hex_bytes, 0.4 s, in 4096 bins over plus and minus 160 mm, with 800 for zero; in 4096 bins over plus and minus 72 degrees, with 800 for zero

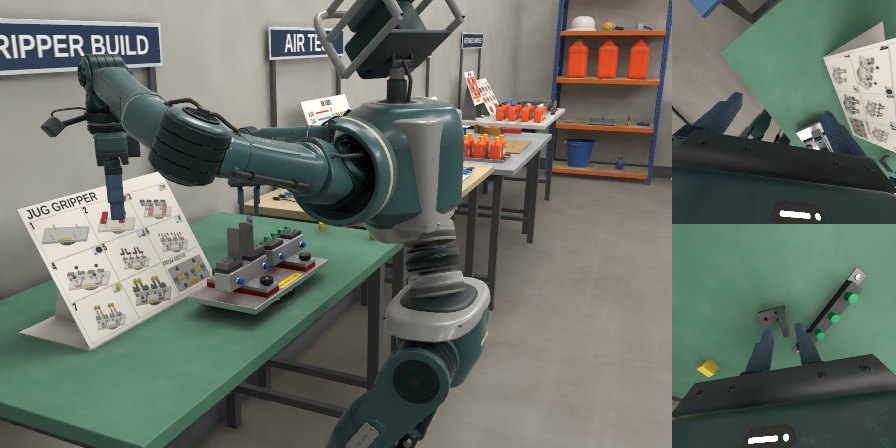R -253 479 1867, -1 100 -1, 95 1 31, 32. L -364 263 1063, 0 100 0, -36 0 93, 110. Base. Camera 578, 0 27 96, 100 0 0

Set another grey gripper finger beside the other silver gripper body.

80981A9F27FF7FA7E7B67800800800800800800000800800800
